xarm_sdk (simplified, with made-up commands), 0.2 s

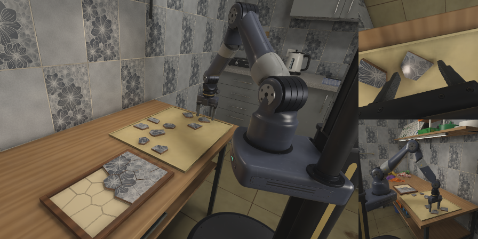R 291 -411 39, 0 1 -100, -96 29 1, 82. Base. Camera 277 659 479, 14 -90 -41, -98 -19 8
arm.set_servo_cartesian([291.4, -411.3, 39.0, 179.7, 0.4, -106.7])
arm.set_gripper_position(631)
base.move(0.0, 0.0, 0.0)

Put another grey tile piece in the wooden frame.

arm.set_servo_cartesian([291.2, -413.6, 32.9, 179.7, 0.1, -106.8])
